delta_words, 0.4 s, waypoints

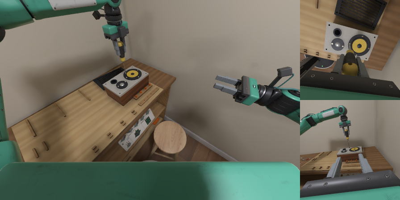R 281 271 318, -87 0 50, 50 0 87, 48. L -153 246 535, -1 100 0, 55 0 84, 33. Base. Head 0 50. Camera 538, 0 77 63, 100 0 0

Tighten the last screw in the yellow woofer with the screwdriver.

R right 0 tipnear 1 L down 2 tipaway 0 close 33 B500500500
